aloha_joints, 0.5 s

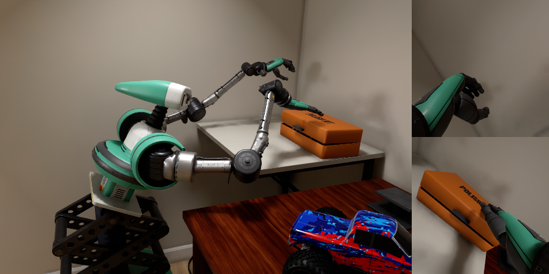R joints 113 30 -42 85 45 -94 31, 724 -165 117, 24 0 -97, 97 5 24, 30, tips 56 104 74, 27 145 95, 4 153 102, -17 144 98, -40 123 85. L joints 124 12 -34 42 25 -40 10, 901 191 273, 82 0 -58, -57 10 -81, 35, tips 15 -22 124, 22 -72 125, 4 -72 125, -13 -72 122, -28 -74 109. Torso joints 34. Base. Camera -102 -1298 498, 33 89 -31, 94 -35 1
[2.161, 0.215, -0.590, 0.728, 0.444, -0.696, 0.168, 0.36, 0.015, -0.022, 0.124, 0.022, -0.072, 0.125, 0.004, -0.072, 0.125, -0.013, -0.072, 0.122, -0.028, -0.074, 0.109, 1.975, 0.516, -0.738, 1.487, 0.785, -1.647, 0.541, 0.32, 0.056, 0.104, 0.074, 0.027, 0.145, 0.095, 0.004, 0.153, 0.102, -0.017, 0.144, 0.098, -0.040, 0.123, 0.085, 0.034, 0.000, 0.000, 0.000]

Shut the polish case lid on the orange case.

[2.161, 0.215, -0.590, 0.728, 0.444, -0.696, 0.169, 0.36, 0.015, -0.022, 0.124, 0.021, -0.072, 0.125, 0.004, -0.072, 0.125, -0.012, -0.072, 0.122, -0.028, -0.074, 0.109, 1.911, 0.556, -0.730, 1.585, 0.785, -1.653, 0.579, 0.32, 0.056, 0.104, 0.075, 0.027, 0.145, 0.095, 0.004, 0.153, 0.102, -0.017, 0.144, 0.098, -0.040, 0.123, 0.085, 0.034, 0.000, 0.000, 0.000]
